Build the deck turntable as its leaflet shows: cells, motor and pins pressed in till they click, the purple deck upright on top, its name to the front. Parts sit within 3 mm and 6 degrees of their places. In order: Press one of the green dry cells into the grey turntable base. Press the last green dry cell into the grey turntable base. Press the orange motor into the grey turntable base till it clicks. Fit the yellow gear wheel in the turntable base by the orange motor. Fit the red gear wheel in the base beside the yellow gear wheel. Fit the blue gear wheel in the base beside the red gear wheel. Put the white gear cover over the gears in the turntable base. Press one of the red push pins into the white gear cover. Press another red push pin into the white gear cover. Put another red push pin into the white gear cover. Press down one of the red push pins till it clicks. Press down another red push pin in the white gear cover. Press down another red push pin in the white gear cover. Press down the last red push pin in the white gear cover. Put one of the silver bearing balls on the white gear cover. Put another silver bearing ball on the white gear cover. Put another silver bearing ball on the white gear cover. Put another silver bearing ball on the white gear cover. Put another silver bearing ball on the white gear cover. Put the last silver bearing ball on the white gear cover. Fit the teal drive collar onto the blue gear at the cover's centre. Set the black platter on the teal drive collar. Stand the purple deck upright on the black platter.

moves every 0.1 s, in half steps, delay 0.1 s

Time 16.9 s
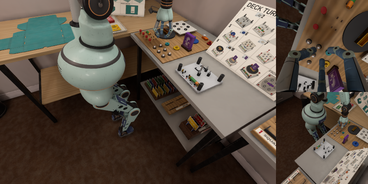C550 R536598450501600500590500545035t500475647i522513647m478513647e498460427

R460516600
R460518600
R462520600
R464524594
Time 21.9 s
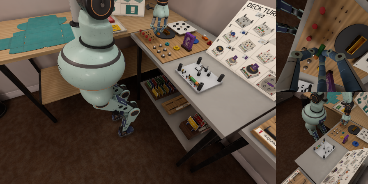C550 R533597455499600501590500544008t500479647i506504646m495504647e497460429

R536484408
R536484406
R536486406
R537488404
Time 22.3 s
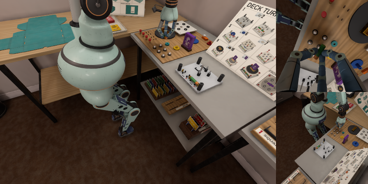C550 R541593435500600501590499544007t500479647i506504646m495504647e496457420

R537492404
R537494404
R539496404
R539502404
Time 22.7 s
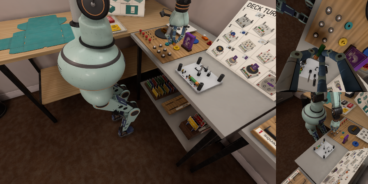C550 R549591414500600501590499544007t500479647i506504646m495504647e498457413

R536508406
R536514406
R536522408
R532540415
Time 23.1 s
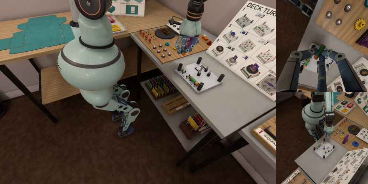C550 R557592393500600501590499544007t500479647i506504646m495504647e505460405

R527554428
R519554455
R508544481
R503526495
